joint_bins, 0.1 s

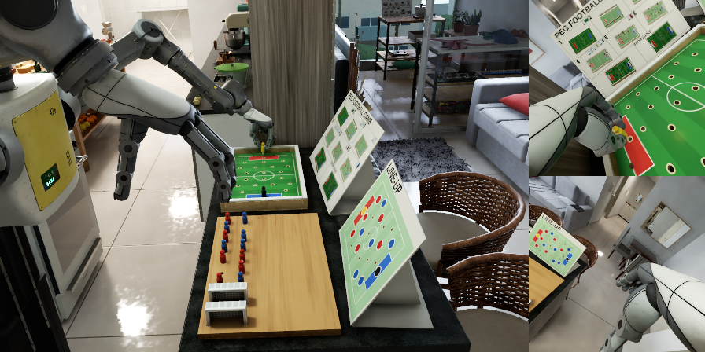R joints 10 117 16 112 107 -70 32, 519 -472 484, 0 0 -100, 100 0 0, 104, tips 9 -10 133, 25 112 135, 7 113 135, -11 113 131. L joints 80 91 -120 95 85 -10 24, 600 612 69, 0 -1 -100, -100 7 0, 7, tips 16 -38 134, 25 -62 136, 7 -60 135, -11 -46 62. Torso joints 920. Base. Camera 642 -943 730, -2 89 -45, 100 0 -5

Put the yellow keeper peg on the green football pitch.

128 128 128 128 128 128 128 255 128 128 128 128 128 128 128 128 128 128 128 128 128 128 128 128 128 128 128 0 128 129 129 128 128 128 127 127 129 128 128 128 128 128 128 128
